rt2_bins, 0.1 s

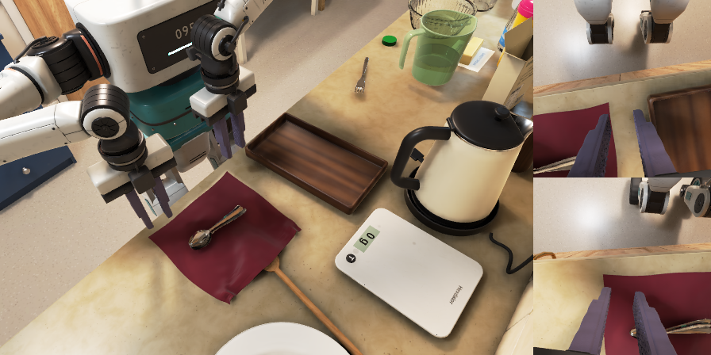R 363 -255 66, 1 1 -100, 7 100 1, 30. L 325 -39 75, 0 1 -100, -13 99 1, 30. Base. Camera 836 -350 672, -51 39 -77, 66 75 -5

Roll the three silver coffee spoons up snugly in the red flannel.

0 126 125 128 127 127 140 196 129 117 126 128 128 128 195 128 128 128
